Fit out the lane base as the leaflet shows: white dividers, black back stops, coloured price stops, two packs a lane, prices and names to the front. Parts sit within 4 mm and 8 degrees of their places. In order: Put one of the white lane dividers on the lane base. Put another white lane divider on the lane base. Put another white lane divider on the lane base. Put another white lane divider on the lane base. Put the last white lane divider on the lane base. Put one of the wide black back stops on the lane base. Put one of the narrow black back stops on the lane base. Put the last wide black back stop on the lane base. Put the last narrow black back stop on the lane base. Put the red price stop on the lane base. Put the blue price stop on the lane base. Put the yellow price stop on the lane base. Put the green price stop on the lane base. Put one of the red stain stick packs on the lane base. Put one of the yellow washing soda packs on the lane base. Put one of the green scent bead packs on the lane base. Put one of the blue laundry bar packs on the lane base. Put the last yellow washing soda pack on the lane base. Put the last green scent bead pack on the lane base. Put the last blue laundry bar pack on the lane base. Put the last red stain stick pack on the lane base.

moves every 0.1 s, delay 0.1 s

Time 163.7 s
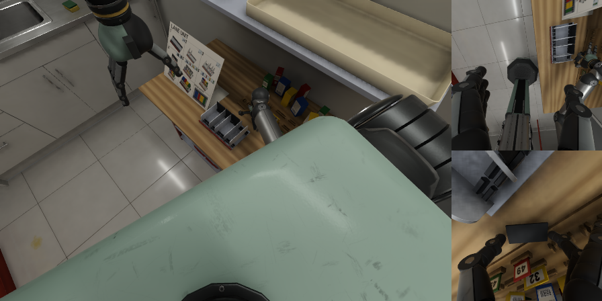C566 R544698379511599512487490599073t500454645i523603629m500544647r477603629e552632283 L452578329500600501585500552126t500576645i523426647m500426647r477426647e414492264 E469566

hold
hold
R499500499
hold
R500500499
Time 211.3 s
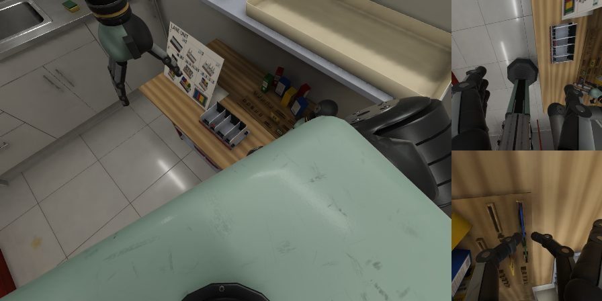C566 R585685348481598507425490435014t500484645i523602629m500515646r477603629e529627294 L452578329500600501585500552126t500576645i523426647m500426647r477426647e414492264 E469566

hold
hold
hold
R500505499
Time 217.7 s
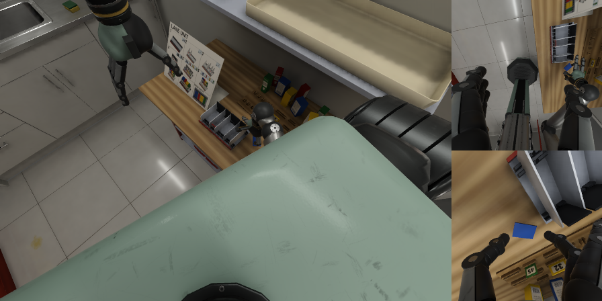C566 R539685350502599512485489598059t500461645i523602629m500538647r477603629e549633255 L452578329500600501585500552126t500576645i523426647m500426647r477426647e414492265 E469566

R512513505492515502500
R506510503496509500500
R504505500
R501501499500501500500
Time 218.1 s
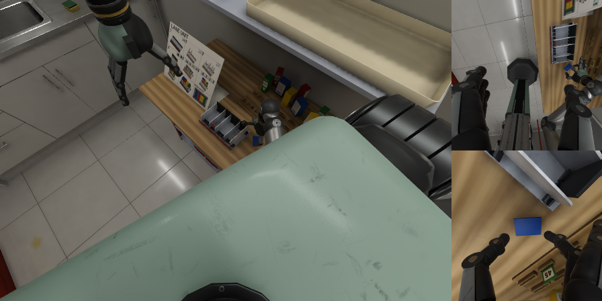C566 R544691352500600502505498600059t500461645i523602629m500538647r477603629e547634259 L452578329500600501585500552126t500576645i523426647m500426647r477426647e414492264 E469566

hold
hold
R500503499
R501507499501500499500
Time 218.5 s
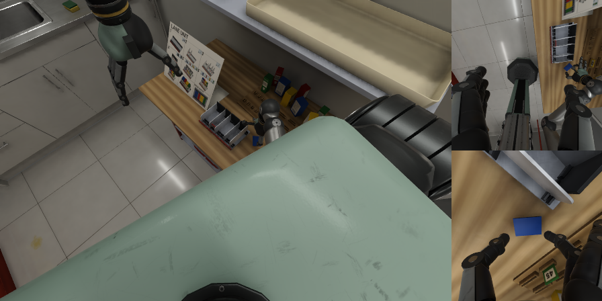C566 R544691352500600502506498600059t500461645i523602629m500538647r477603629e546634260 L452578329500600501585500552126t500576645i523426647m500426647r477426647e414492264 E469566

R501511498
R500514498
R499513499
R499510499
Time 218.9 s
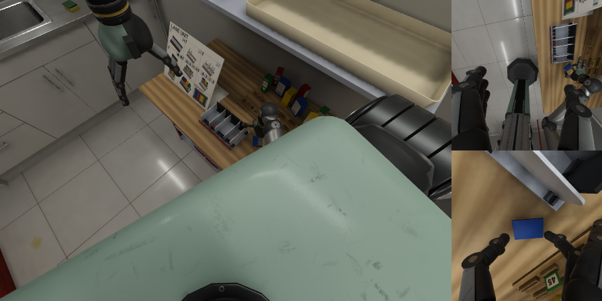C566 R544697352501600503506497600059t500461645i523602629m500538647r477603629e548634260 L452578329500600501585500552126t500576645i523426647m500426647r477426647e414492264 E469566

hold
R500501499
R500499499
hold
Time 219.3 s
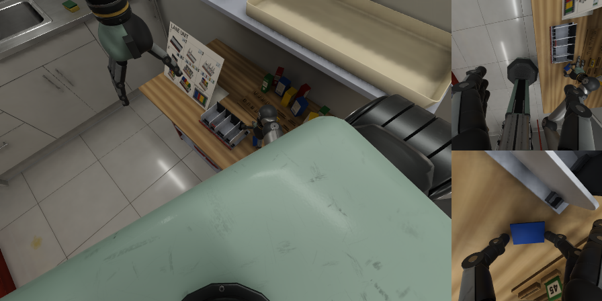C566 R544699352501600503506497600059t500461645i523602629m500538647r477603629e548634260 L452578329500600501585500552126t500576645i523426647m500426647r477426647e414492264 E469566

hold
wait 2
R500500499
hold
R500500499
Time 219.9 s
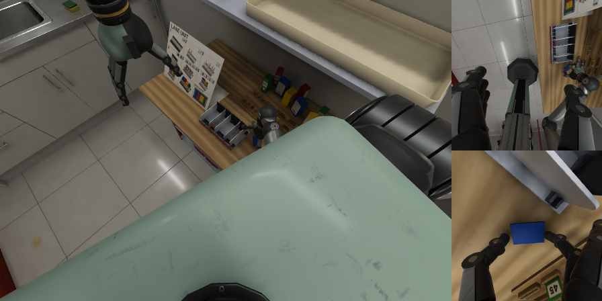C566 R544699352501600503506497600059t500461645i523602629m500538647r477603629e548634260 L452578329500600501585500552126t500576645i523426647m500426647r477426647e414492264 E469566

R500500499
R500501499
Rt500504500m500496500
Rt500505500m500495500
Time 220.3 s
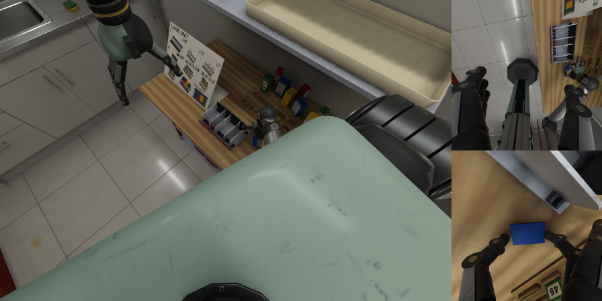C566 R544700352501600503506497600059t500461645i523602629m500538647r477603629e548634260 L452578329500600501585500552126t500576645i523426647m500426647r477426647e414492264 E469566

Rm500495500
Rt500505500m500495500
Rt500502499m500497499
Rt500506499i500498501m500491498r500497503
Ri500496503r500496504
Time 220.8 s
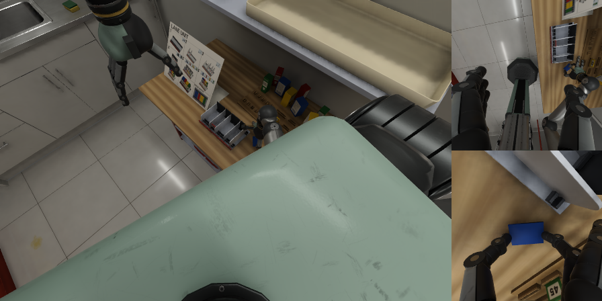C566 R544700352501600503506497600048t500465645i523602630m500531646r477602629e548634260 L452578329500600501585500552126t500576645i523426647m500426647r477426647e414492264 E469566

Rt500506499i500494505m500492499r500494505
R499501498t500506499i500495504m500492499r500494505
Rt500506499i500494505m500491498r500494504
R500500498t500505499i500493505m500491498r500494505
